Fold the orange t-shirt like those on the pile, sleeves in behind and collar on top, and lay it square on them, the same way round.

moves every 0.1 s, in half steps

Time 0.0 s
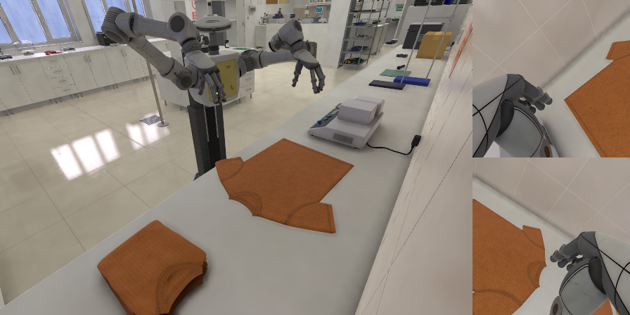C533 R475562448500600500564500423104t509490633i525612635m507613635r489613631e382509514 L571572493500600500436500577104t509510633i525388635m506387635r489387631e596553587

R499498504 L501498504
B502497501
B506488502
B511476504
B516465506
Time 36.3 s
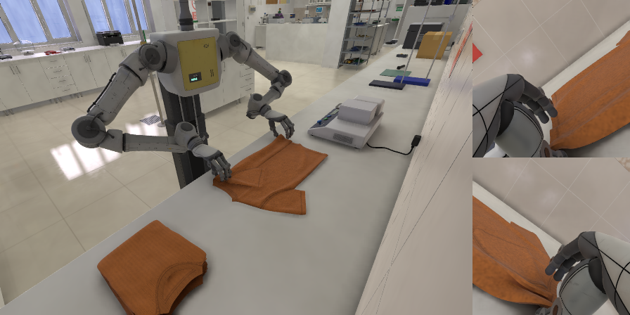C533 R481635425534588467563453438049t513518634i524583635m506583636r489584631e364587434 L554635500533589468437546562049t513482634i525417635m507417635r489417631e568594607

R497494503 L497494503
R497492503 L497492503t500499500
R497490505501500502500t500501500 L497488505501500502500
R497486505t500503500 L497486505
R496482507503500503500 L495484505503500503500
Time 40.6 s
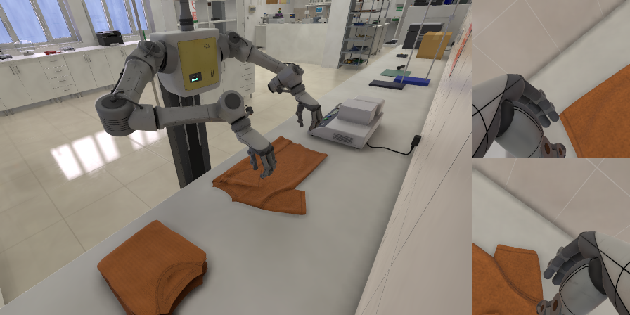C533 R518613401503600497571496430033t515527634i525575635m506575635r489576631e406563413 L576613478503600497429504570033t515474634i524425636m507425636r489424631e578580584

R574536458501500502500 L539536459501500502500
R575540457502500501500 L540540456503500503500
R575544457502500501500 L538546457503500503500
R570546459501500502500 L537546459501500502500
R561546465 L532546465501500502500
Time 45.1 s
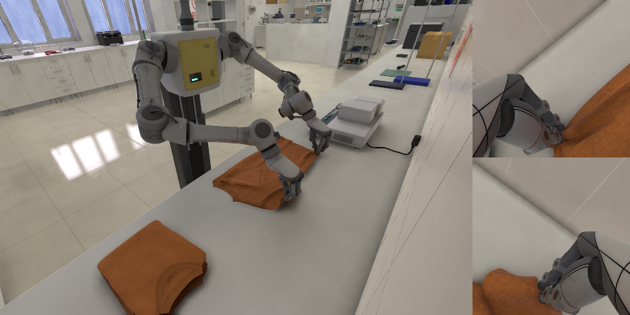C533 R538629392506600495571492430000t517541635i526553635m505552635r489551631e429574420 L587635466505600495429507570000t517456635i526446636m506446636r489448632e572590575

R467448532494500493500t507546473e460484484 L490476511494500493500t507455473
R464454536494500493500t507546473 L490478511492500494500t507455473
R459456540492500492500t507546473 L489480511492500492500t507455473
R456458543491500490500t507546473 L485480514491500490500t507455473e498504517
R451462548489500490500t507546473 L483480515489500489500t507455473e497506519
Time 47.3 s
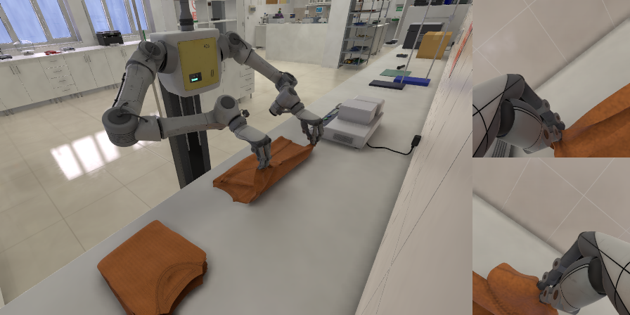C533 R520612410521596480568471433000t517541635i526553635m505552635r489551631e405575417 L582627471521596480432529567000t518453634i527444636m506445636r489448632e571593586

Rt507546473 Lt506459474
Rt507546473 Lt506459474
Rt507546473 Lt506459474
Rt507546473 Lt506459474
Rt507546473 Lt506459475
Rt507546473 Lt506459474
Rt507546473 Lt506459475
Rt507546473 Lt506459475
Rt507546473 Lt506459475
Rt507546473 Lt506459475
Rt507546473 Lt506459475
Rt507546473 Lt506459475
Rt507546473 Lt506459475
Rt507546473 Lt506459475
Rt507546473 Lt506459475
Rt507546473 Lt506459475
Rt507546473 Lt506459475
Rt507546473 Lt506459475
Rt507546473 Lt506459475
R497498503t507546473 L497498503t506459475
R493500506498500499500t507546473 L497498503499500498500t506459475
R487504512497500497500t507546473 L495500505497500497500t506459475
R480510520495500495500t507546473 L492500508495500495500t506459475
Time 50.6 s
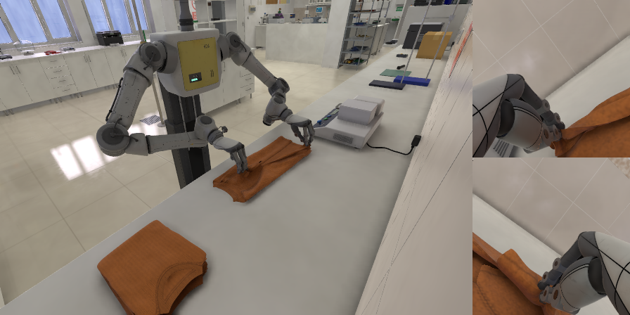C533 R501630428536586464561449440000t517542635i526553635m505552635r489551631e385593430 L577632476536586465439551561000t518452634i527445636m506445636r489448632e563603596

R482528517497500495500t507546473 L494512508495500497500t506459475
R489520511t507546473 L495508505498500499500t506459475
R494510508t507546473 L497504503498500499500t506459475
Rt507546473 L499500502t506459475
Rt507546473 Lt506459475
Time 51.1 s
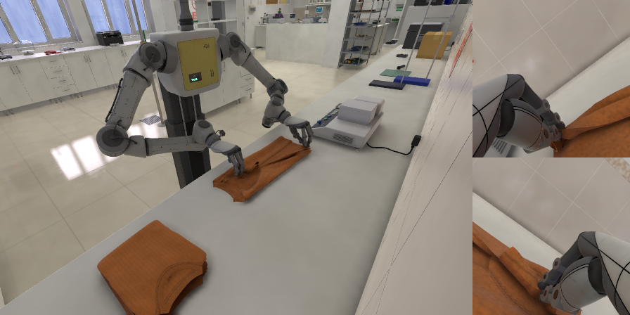C533 R499633430537585463560448440000t517542635i526553635m505552635r489551631e382596433 L576634477537585463440553560000t518452634i527444636m506445636r489448632e561605598

Rt507546473 Lt506459475
Rt507546473 Lt506459475
Rt507546473 Lt506459475
Rt507546473 Lt506459475
Rt507546473 Lt506459475
Rt507546473 Lt506459475
R498498501498500499500t507546473 Lt506459475
Rt507546473 Lt506459475
R499498502500500500500t507546473 Lt506459475
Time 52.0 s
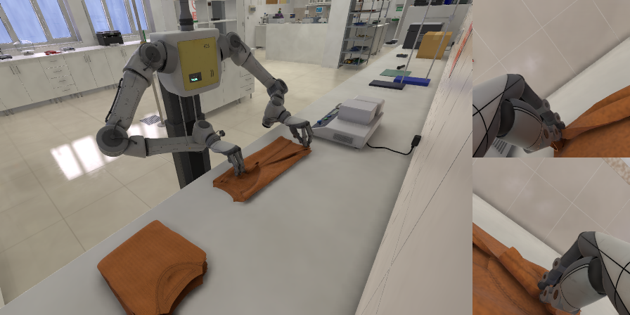C533 R499633429538585462560447441000t517542635i526553635m505552635r489551631e382596433 L576634477537585463439553560000t518453634i527444636m506445636r489448632e561605598

Rt507546473 Lt506459475
Rt507546473 Lt506459475
Rt507546473 Lt506459475
Rt507546473 Lt506459475
Rt507546473 Lt506459475
Rt507546473 Lt506459475
Rt507546473 Lt506459475
Rt507546473 Lt506459475
Rt507546473 Lt506459475
Rt507546473 Lt506459475
Rt507546473 Lt506459474
Rt507546473 Lt506459474
Rt507546473 Lt506459474
Rt507546473 Lt506459475
Rt506545474m500488493 Lt506460475i490528485m499515491
Rt504532484i494485493m501496496r500506501 Lt503472484i494518491m500507494r500494501
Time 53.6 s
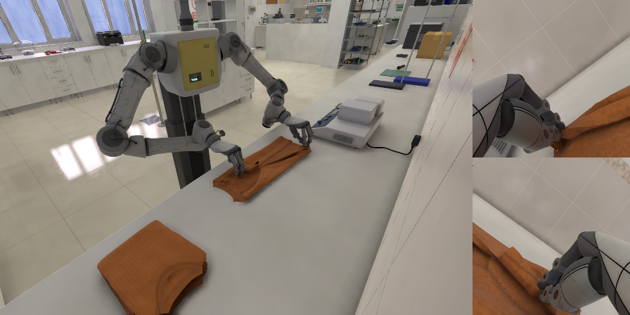C533 R499633429538585463560447440000t517542635i527553635m506553635r489551631e382596433 L576634477537585463439553560000t518452634i527445636m507445636r489448632e561605598

Rt500506495i498505499m501511499r500512500 Lt499499497i498496500m500491499r500485501
Rt498486500i497521501m500520501r500524502 Lt497519501i499483500m499483500r500480501
Rt497481500i496521500m500517500r500518500 Lt496524502i500481500m500484500r500487499
Rt496479502i498519499m500515501r500512499 Lt496523502i499484498m500485500r500491499
Rt499492500i499507499m500505500 Lt498509501i499494499m500494500r500495499
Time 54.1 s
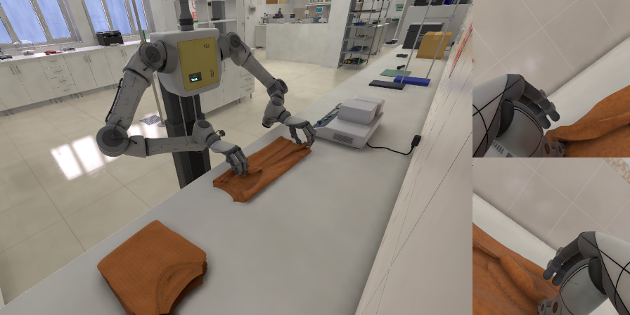C533 R499633429538585463560447440034t514525634i525575635m507575635r489575632e382596433 L576634477537585463439553560034t514475634i525424636m506425635r489428631e561605598

Rt500499500i499502500 Lt500501500i499500499m500498500r500496500
hold
L499498502i500501500
Ri500499500 L497498503
R497496503502500501500 L495498505502500501500
L495496505505500503500
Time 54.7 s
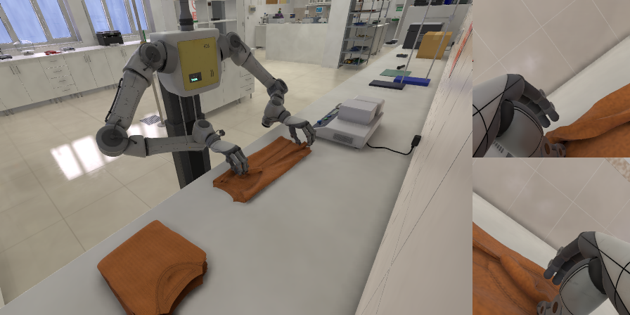C533 R499633430537586464561448440033t515526634i524575635m506575635r489576631e382596433 L575634478537586464439551560033t515474634i525425635m506425635r489425631e561605598

R495494505503500503500 L493496506505500505500
R495494505503500503500 L492496508503500505500
R494494508503500503500 L492496510506500507500
R492492508503500505500 L490494511508500508500e512486497
R490492511506500507500 L489492511508500508500e514484496
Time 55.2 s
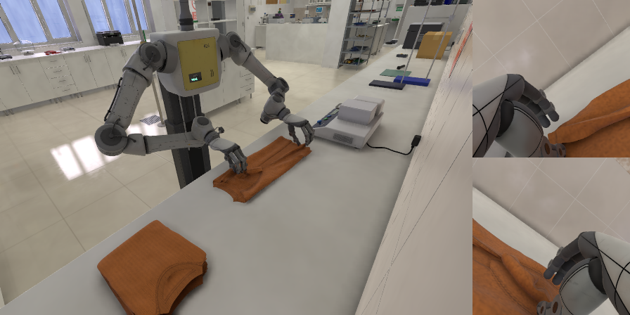C533 R497632431534588466562452438033t515526634i524575635m506575635r489576631e382595432 L574633480532589468436545563033t515474634i525425635m506425635r489425631e562603598

R489492511506500507500 L485494514509500510500
R489490513506500507500 L484494517511500511500
R489486513508500508500 L484490517511500511500
R487482514508500508500 L482486517511500510500
R483478515506500509500e502482485 L480480520508500508500
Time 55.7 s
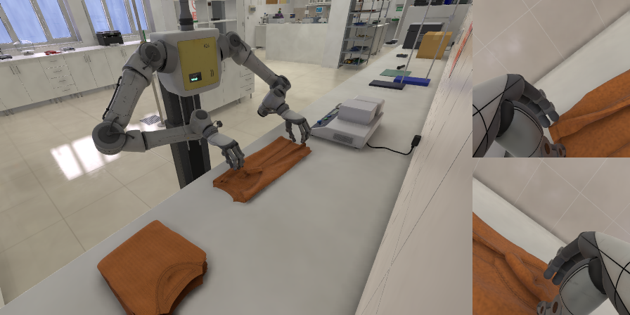C533 R494629435527592473566461435033t515526634i524575635m506575635r489576631e382592430 L569631484522595478433532567033t515474634i525425635m506425635r489425631e565600598

R485472514508500508500e506478484 L482472519508500508500
R489466511508500508500e508476483 L484466517508500506500
R493462504506500509500e509472479 L490462511508502506500
R497460495506498509500 L498460509508502506500
R500454484509494510500 L505454509508504506500
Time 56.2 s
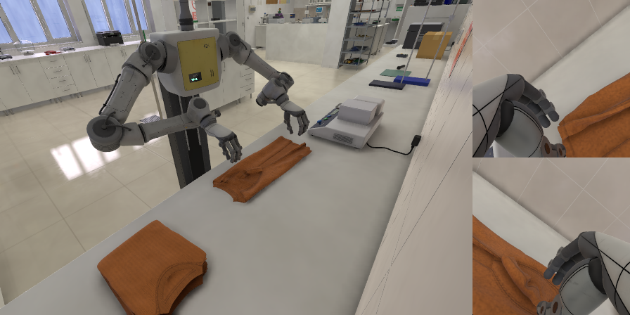C533 R491620435520596480569471434033t515526634i524575635m506575635r489576631e383585425 L566622488516597484432523570033t515474634i525425635m506425635r489425631e569596597

R500450475509492510500 L507448512508508506500e529456500
R499446467509490510500 L512440515506510507500e533446508
R500444463509490510500 L515438517506510507500e532444512
R502446460508490508500 L514438515505510505500e530446511
R502452460506490507500 L514446513503510503500
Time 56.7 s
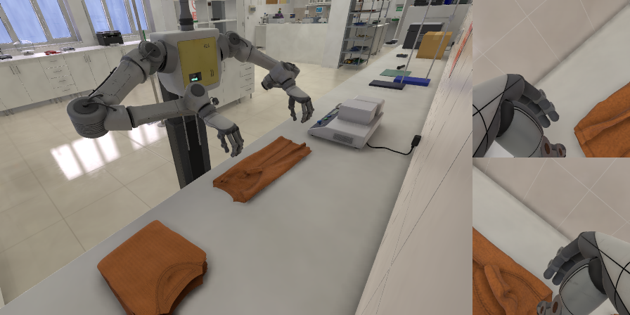C533 R492607426513599489577483438033t515526634i524575635m506575635r489576631e381566418 L570607492510599488438515577033t515474634i525425635m506425635r489425631e577582599

R502464468505492505500 L511460511503508503500
R501476481503494503500 L506474509502506501500
R500488492 L501486504
hold
R499498502
hold
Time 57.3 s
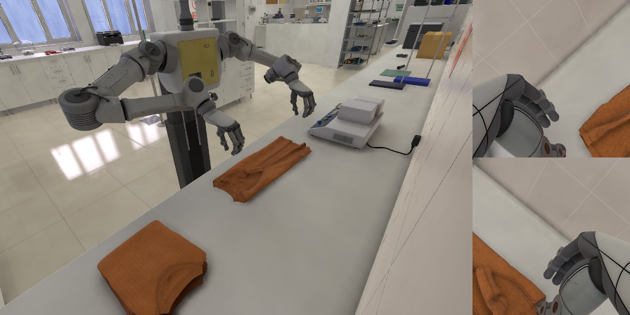C533 R492602422511599492580486441033t515526634i524575635m506575635r489576631e380558416 L571602493508599489440514579033t515474634i525425635m506425635r489425631e579577601

hold
hold
R499500502
hold
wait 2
R503502503502504501500 L500502500501500502500
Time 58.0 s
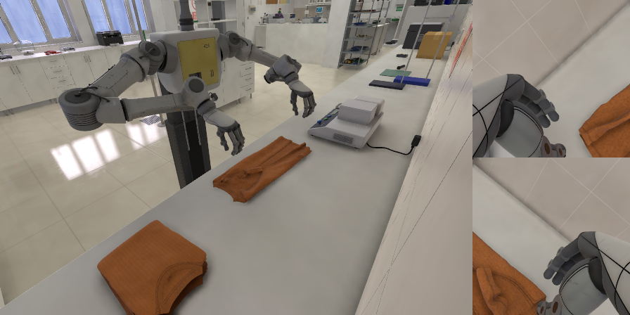C533 R492603422511599492579486441033t515526634i524575635m506575635r489576631e380559416 L571602493508599489440513579033t515474634i525425635m506425635r489425631e579577601

R509506504503506503500 L501506496503498503500
R518510504506510507500 L503510487505498505500
R524516506508516508500 L503516481510498508500
R531522506513522509500 L503522474513498511500
R537526509516524512500 L502526470516496512500
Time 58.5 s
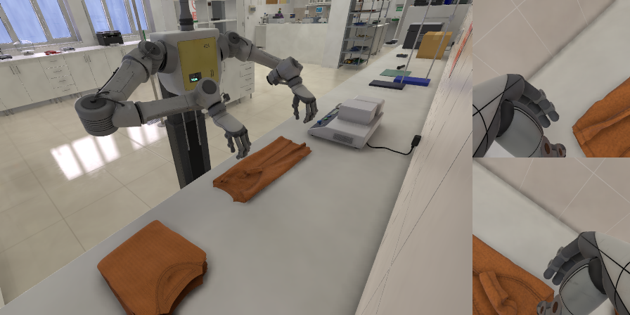C533 R497607423505600498572495431033t515526634i524575635m506575635r489576631e391563415 L571607489502600497438504579033t515474634i525425635m506425635r489425631e580577594

R537530509514526515500 L502528470516496512500
R536530511514526513500 L503530472513496511500
R534528512513524511500e569516502 L502530475513496511500
R530526511511520510500 L502526477511496510500
R527526507510518508500 L501526479510498508500
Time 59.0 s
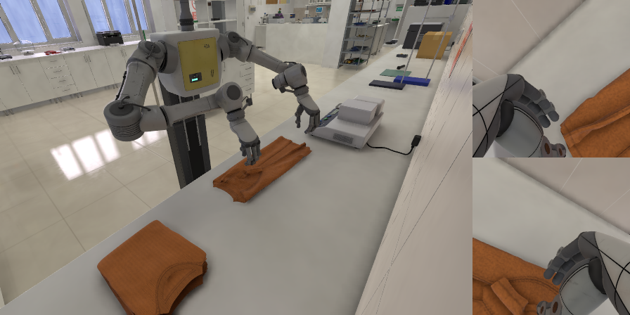C533 R507616426494599513553515416033t515526634i524575635m506575635r489576631e410568415 L572616481490599511436485575033t515474634i525425635m506425635r489425631e579578582

R523528508510516508500 L499526482510498508500
R519526507508514506500 L500526485508498506500
R517526508505512505500 L501526487505498505500
R512526507503508503500 L498526492
R508524506501504502500 L497524497501500502500
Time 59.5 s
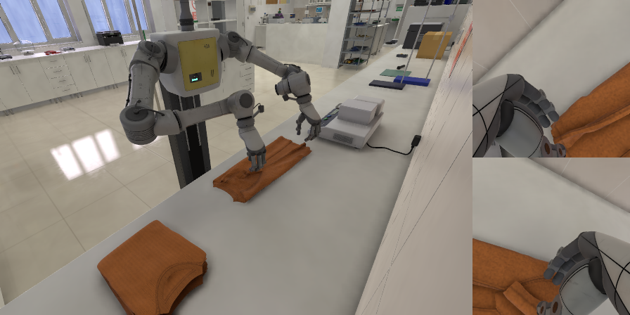C533 R512624428490597520542522412033t515526634i524575635m506575635r489576631e419573418 L572623477485597517436477573033t515474634i525425635m506425635r489425631e577581575

R503526505 L496526499
R502526506500500500500 L496526501e495508497
R500528506 L496528501
R500528506 L497526503
R498526507 L495524503
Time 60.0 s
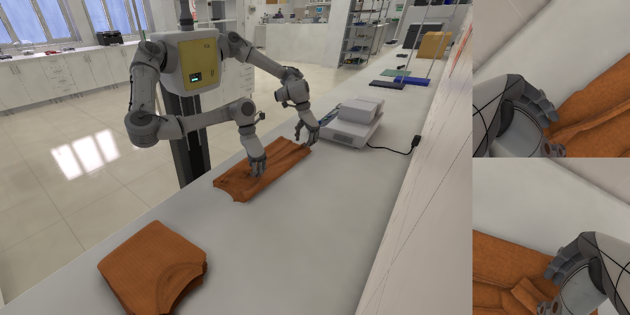C533 R513631429490597520542523412033t515526634i524575635m506575635r489576631e420578420 L572630477485597517436477573033t515474634i525425635m506425635r489425631e576584576

R498520507 L495520503
R498512507 L495514503
R496506509 L495508505
R495502512 L494504508
R493500514 L492502508
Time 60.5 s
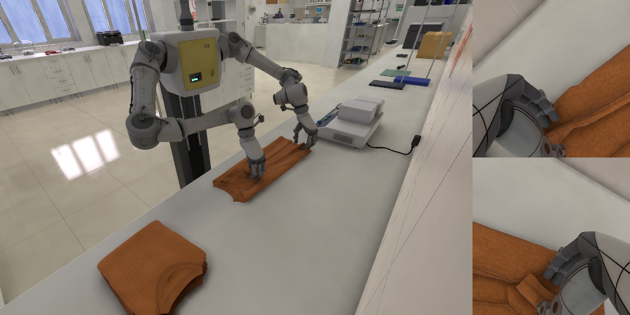C533 R512634431490597520542522412033t515526634i524575635m506575635r489576631e419580421 L570634478485597517436477573033t515474634i525425635m506425635r489425631e575586577

R493500519 L489500511
R489500522 L487500514
R487500522e500500500 L486500516
R487498522 L484500517
R489498520 L485498514
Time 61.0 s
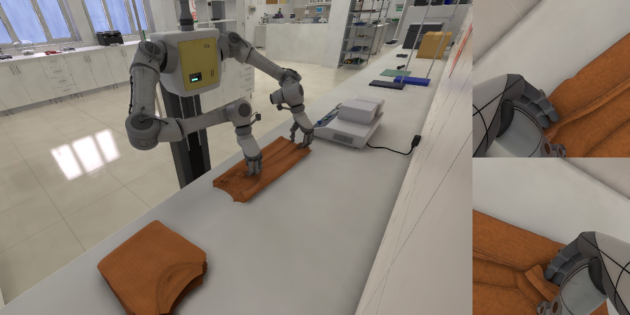C533 R510635437490597520542522412033t515526634i524575635m506575635r489576631e418581421 L567635482485597517436477573033t515474634i525425635m506425635r489425631e574587580

R490498517 L489498511
R493498512 L492498508
R494498510 L495498505
L497498505
hold
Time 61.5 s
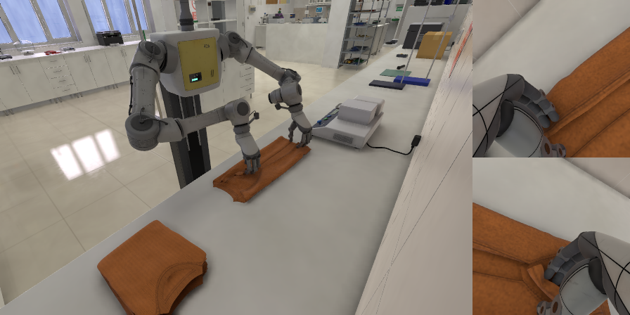C533 R508634439490597520542522412033t515526634i524575635m506575635r489576631e418582421 L566635483485597517436477573033t515474634i525425635m506425635r489425631e574587581

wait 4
R498498501
hold
hold
R497498503
R496498507
R493498512 L498496501
R490498517 L497492503
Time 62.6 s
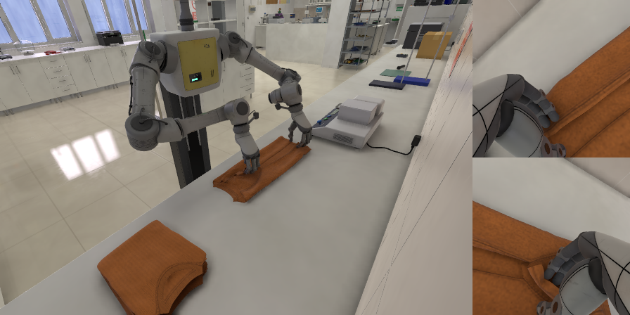C533 R508634440490597520542522412033t515526634i524575635m506575635r489576631e417582421 L566634483485597517436477573033t515474634i525425635m506425635r489425631e574587581

R487498522 L497490503499502498500
R486498526 L497490503
R488496526 L495488505499504498500
R488496524 L495486505498504499500
R489496522 L495484505498504499500
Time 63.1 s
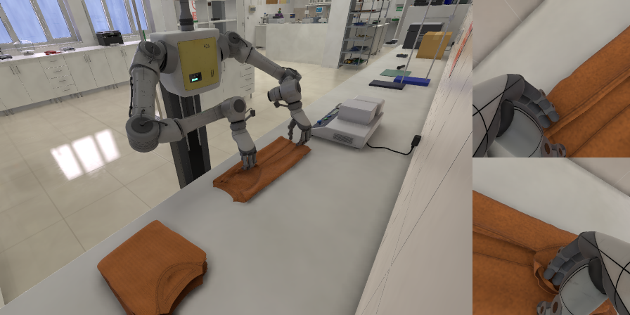C533 R505634446490597520542522412033t515526634i524575635m506575635r489576631e417584422 L565632484487598516438479575033t515474634i525425635m506425635r489425631e575586582

R489496522 L495484505497506497500
R489496522500498500500 L496482507495510497500
R491494521498496499500 L496480509495512497500
R493488519496496499500e506494498 L494478510493514496500
R496482516496496499500e507490496 L495480512493516496500
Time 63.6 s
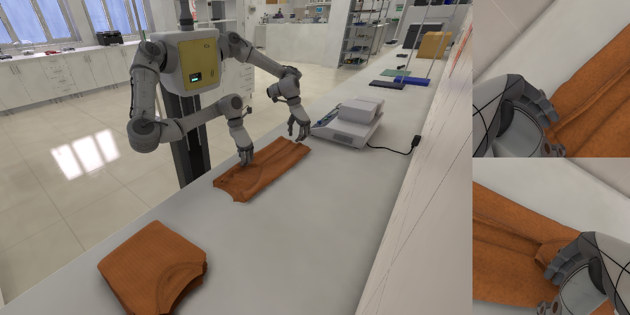C533 R503633451491598518544521413033t515526634i524575635m506575635r489576631e417585423 L564627486491599513444484582033t515474634i525425635m506425635r489425631e576584586

R497474513495492497500e505490495 L495480514495518495500
R497466511493488496500e504486491 L495480512495518497500
R498462509490484494500e503480489 L495480512495518497500
R500462508490484494500 L497480513493518498500
R508466506492484494500 L496480516493522498500
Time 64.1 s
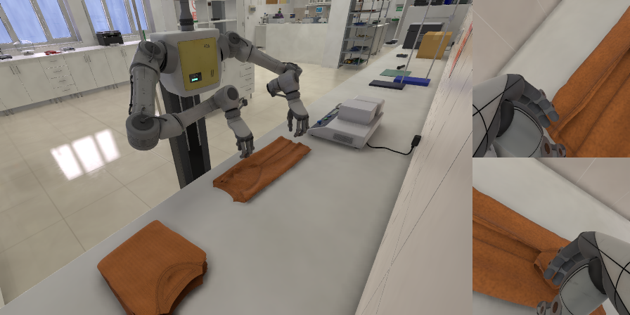C533 R503624453493599510554512417033t515526634i524575635m506575635r489576631e418581421 L564622488496600509459491591033t515474634i525425635m506425635r489425631e578580593

R514468505495482495500 L497482519494524500500
R523470500495480495500 L497482519496524499500
R532472498495478495500 L497482521496526499500e509470533
R540472495494478493500 L496480522494528500500e509464535
R544474494494476493500 L496482522494528500500
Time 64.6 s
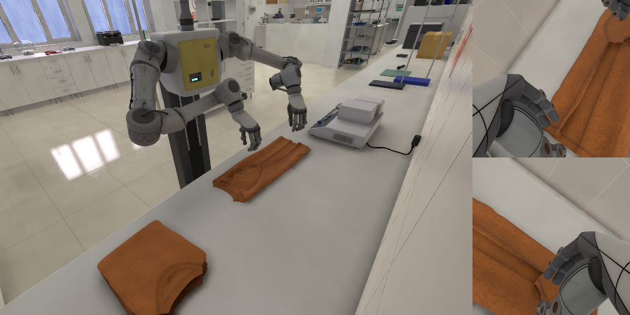C533 R511617453496600504570505428033t515526634i524575635m506575635r489576631e421575419 L564618493499600504482496598033t515474634i525425635m506425635r489425631e580573603

R544476492495478495500 L497484521494526500500
R539482492497480495500 L497486519496524501500
R529486492498486494500 L497490513498516501500
R517492495499492496500 L498494507498510501500
R506496498499496498500 L497496503
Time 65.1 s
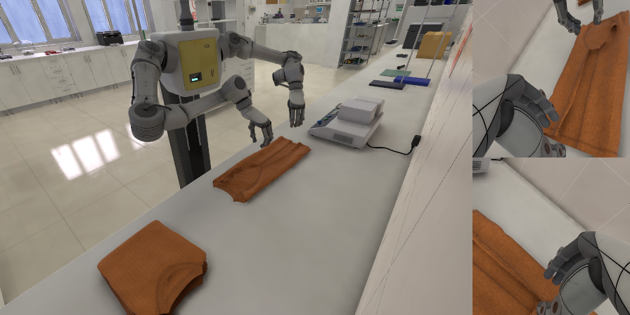C533 R520613451500600500580500440033t515526634i524575635m506575635r489576631e425571418 L563615497500600500500500600033t515474634i525425635m506425635r489425631e581567609

R500498500
hold
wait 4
L496498499
hold
hold
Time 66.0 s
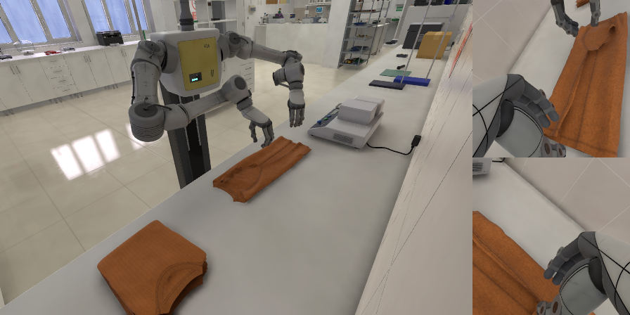C533 R521613451500600500581500441033t515526634i524575635m506575635r489576631e425571418 L563615497500600500500500600033t515474634i525425635m506425635r489425631e581567609

hold
R501498502500498500500t500498500i500503500m500502500r500503500 L496500501500502500500t500502500i500498500m500497500r500497500
R505498503500494500500 L496500501500504500500
R512498505500490500500m500502500r500502500e508490498 L494500502500508500500i500498500m500498500
R519498509500486500500e512490499 L492500502500510500500t500501500
R526500512499482498500e515492500 L492502502499512498500
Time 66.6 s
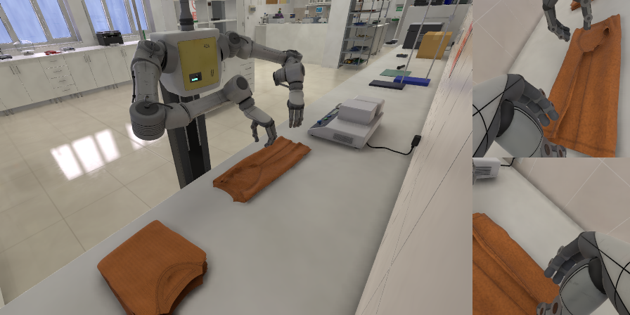C533 R523612451500600500584500445037t514525634i524578635m506577635r489578631e427570418 L562615497499600500505500600037t514476634i525423635m506422635r489422632e582566609

R533500514499476498500 L490502501498516501500
R541500516499470498500 L488504501498520501500
R546500517499468498500 L486506502500522500500
R548502518499466498500 L484506502500524500500
R548502518501464498500 L484506502500524500500
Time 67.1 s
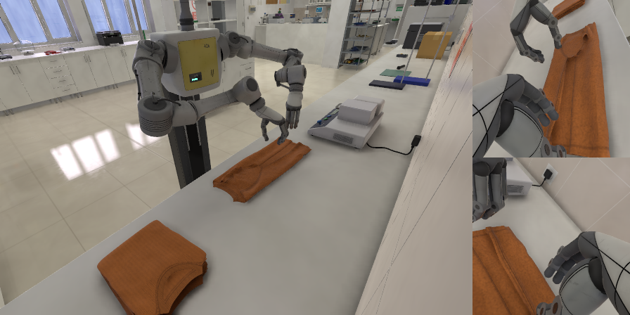C533 R536613456500600499596500471037t514524634i524578635m506577635r489578631e433567419 L560617498500600500524500597037t514476634i525423635m506422635r489422632e582564608

R546504519501466498500 L486508502500522500500
R544504519501466498500 L486508502498520501500
R544506519499466498500 L486510502498520501500
R543506520499466498500 L488510501500520500500
R541508520501468498500 L488510501500520500500
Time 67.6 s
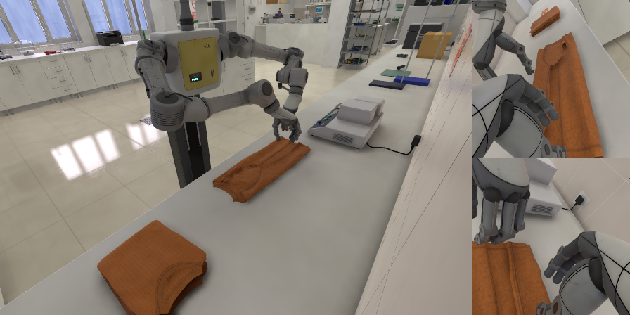C533 R549615461501600500600499504037t514524634i524578635m506577635r489578631e443564421 L557620498499600499543501590037t514476634i525423635m506422635r489422632e583562607

R540506516501470498500 L488510501500518500500
R536508517499470498500 L488512501500516500500
R534508520499470498500 L488512501500516500500
R532510520501470498500e541480516 L488512503498516501500
R534512520502470499500 L490512503498514501500
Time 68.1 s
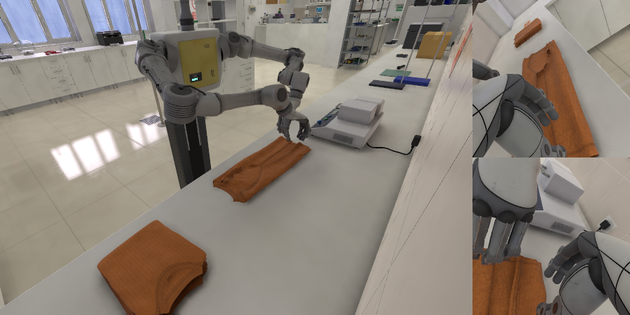C533 R558618466502600500596498529037t514524634i524578635m506577635r489578631e453559424 L554623498499600499556502583037t514476634i525423635m506422635r489422632e583563604

R532518520500470500500 L490514503501514502500
R533524522499468498500 L490516501500514500500
R532528520499468498500 L490516501500514500500
R530528521499470498500 L490518503500514500500
R526528520501474498500 L492518502500512500500
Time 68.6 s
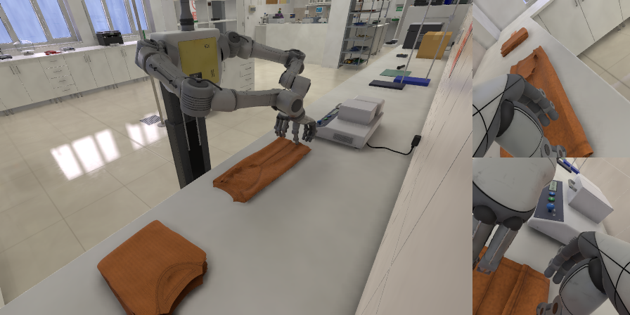C533 R569625472502600501581498558037t514524634i524578635m506577635r489578631e465558432 L552629499498600498567502574037t514476634i525423635m506422635r489422632e583565602

R521528515500478500500 L492518502500508500500
R513526511500484500500 L492518502500506500500
R506524509499490498500 L494518502
R501524504499494498500 L496516499
R499520504500496500500 L498514499
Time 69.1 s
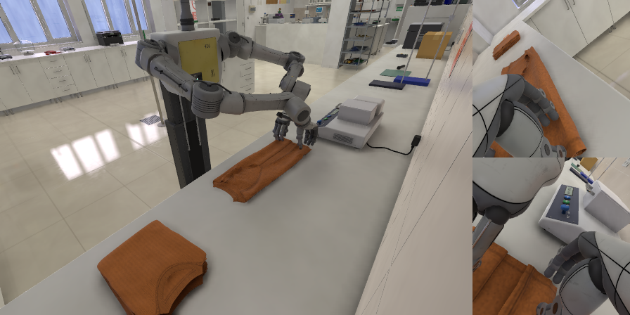C533 R573633475502600502573497569037t514524634i524578635m506577635r489578631e471563439 L552634499498600498571503571037t514476634i525423635m506422635r489422632e583567601

R501518502500496500500 L498514501
R501516502 L498514501
R499514502 L496512501
R496510501 L496510501
R496508499500498500500 L496508501
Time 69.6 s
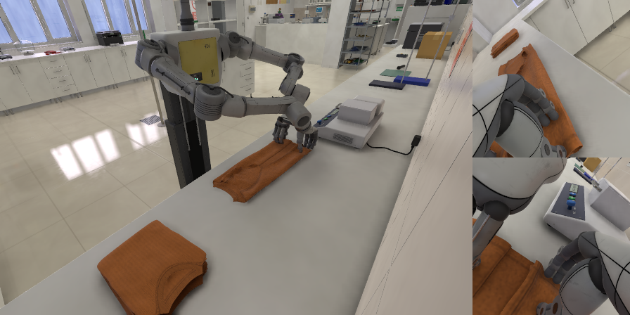C533 R574638475502600502571497570037t514524634i524578635m506577635r489578631e473566442 L552638499498600498571503571037t514476634i525423635m506422635r489422632e582570600

R496506501 L498506501
R496504501 L498504501
R496504501t500499500
Rt500499501 Lt500501500
Rt500498501i501500501
Rm500501501
hold
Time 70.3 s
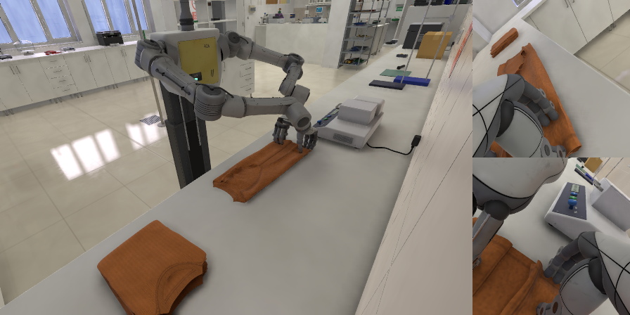C533 R574638475502600502571497571037t514524634i525577636m506577635r489578631e473567443 L552638499498600498571502571037t514476634i525423635m506422635r489422632e582570600

Li500499500
Rt500501500i500497499m500499500r500499500 Lt500499500i500501500m500502500r500502500
R496504499t501504500i500493499m500495500r500495500 L496502499t501496500i500504500m500505500r500505500
R493502498 L495502497m500505500r500506500
R493502496t501505500m500495500r500495500 L493502496t501495500i500504500m500505500r500505500
R493504498t501504500i500496500m500495500r500495500 L493502496t501496500i500505500m500505500r500506500
R493502498t501504500i500496500m500495500r500495500e498498501 L493502496t501496500m500505500r500506500
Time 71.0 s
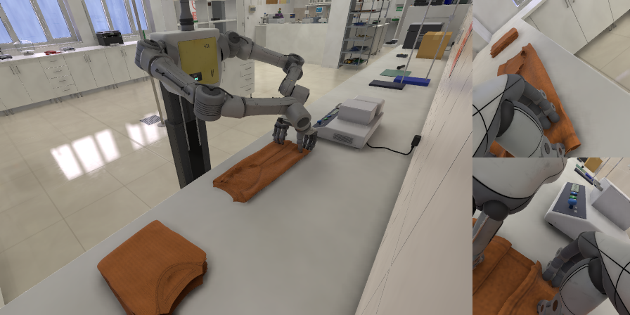C533 R573638474502600502571497571027t515528634i525571635m506571635r489572631e473567442 L551638498498600498571502571028t515472634i525428635m506429635r489429632e582570599

R491502498t501505500i500496500m500495500r500495500e498496499 L493502498t501496500i500504500m500505500r500506500
R493504498t501505500i500496500m500495500r500495500 L493502498t501495500i500505500m500506500r500506500
R493504496t501505500i500495500m500495500r500495500 L491502496t501495500i500505500m500506500r500506500
R491502496t501505500m500495500r500495500 L491502496t501495500i500505500m500506500r500506500
R491504496t501505500i499495500m500495500r500495500 L493502496t501495500i500505500m500506500r500506500
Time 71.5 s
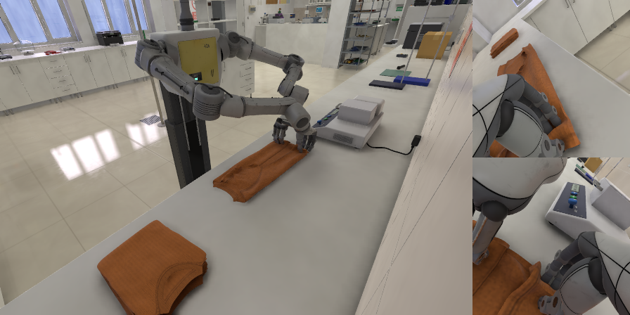C533 R572638474502600502571497571014t516534634i525565636m506563635r489564631e472566441 L550638497498600498571502571016t516468634i525435635m506437636r489439632e582571598

R493504498t501505500i499495500m500495500r500495500 L493502496t501494500i500505500m500506499r500506500
R493504498t501506500i500494500m500495500r500495500 L493502498t501494500i500505500m500507499r500506500
R491504496t501506500i500494500m500494500r500495500 L493504498t501493500i500506500m500506500r500506500
R491504496t501507500i500493500m500494500r500495500 L493504498t500497500i500506500m500506500
Rt501508499i500492499m500493499r500495500 L493504498t501497499i500507499m500506499
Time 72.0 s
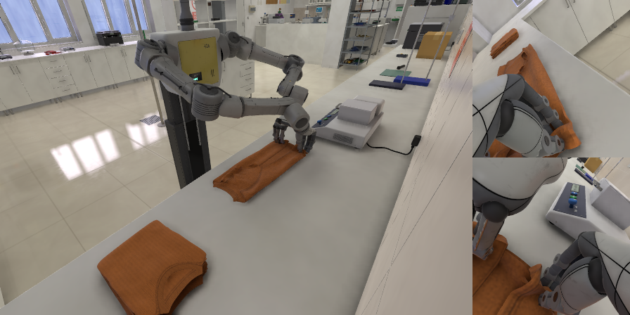C533 R572638473502600502571497571005t516538636i525560637m507558637r489556631e471566440 L549638496498600498571502571007t516466636i525441636m507444636r489448632e582571597

Rt501505499m500497499r500495500 Li500508499
Rt503521493i497487495m499492496 Lt502485496i499506498m500503498
Rt505538483i494479491m499487493 Lt504467489i496514494m499507496
Rt507550472i492472486m499483491 Lt507453478i494520489m499512493
Rt507549472 Lt508449473i494522487m498515492
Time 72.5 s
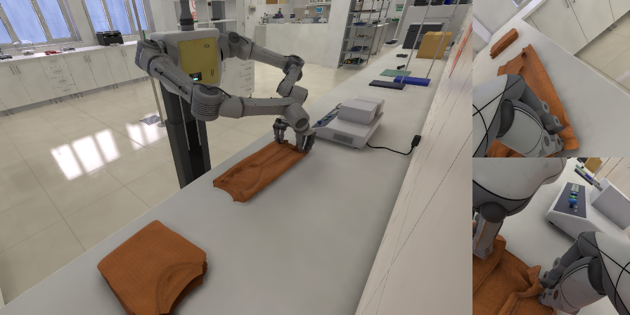C533 R572638473502600502571497571000t517540635i526555636m507557636r489551631e471566440 L549638496498600498571502571001t516464635i524448635m505446636r489448632e582572597

Rt507549472i492473486 Lt507450473
Rt507548472 Lt507452473
Rt507548472 Lt507452473i493525486m498516491
R496502499t507548472 L496502501t507452473
R493498498t507548473 L494496500t507452473i493525487
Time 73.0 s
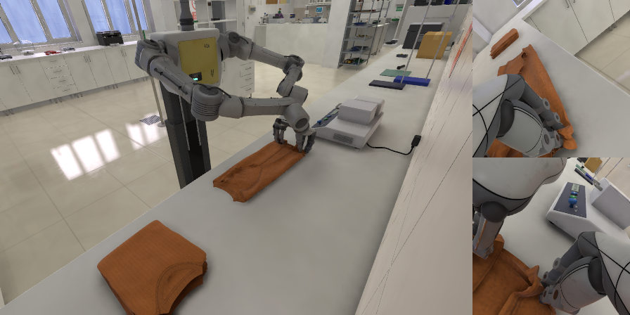C533 R571638473502600502571497571000t517541635i526555636m503555636r489551631e471566440 L549638496498600498571503571000t517461635i525446635m507445636r489449632e582572597

R490490494501500498500t507547473 L490488494502500499500t507452473
R484476488t507547473 L486476487503500497500t507452473
R478464481503502497500t507547473 L479464483t507452473i493526486m498517491
R472454479505500495500t507547473m502486492 L472456479503500497500t507452473e508482467
R468454473t507546473 L468454473503500497500t507452473
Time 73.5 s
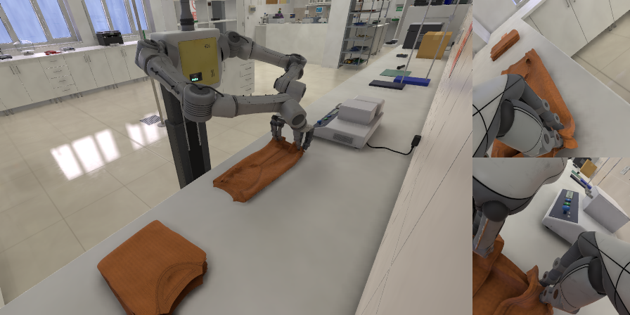C533 R568631469504600504571494570000t517542635i526555636m504554636r489551631e465563434 L545631492500600501571500571000t517461635i525446636m506445637r489449632e583569593

R465454470503500497500t507546473 L466452468503500495500t507452473
R465454468505500497500t507546473m500485492 L465454468503500497500t507452473i493526486
R462458467505500497500t507546473 L462458467503500497500t507452473
R464464466503500497500t507547473e466482474 L464464466t507452473
R468470471t507547473 L468470471t507452473
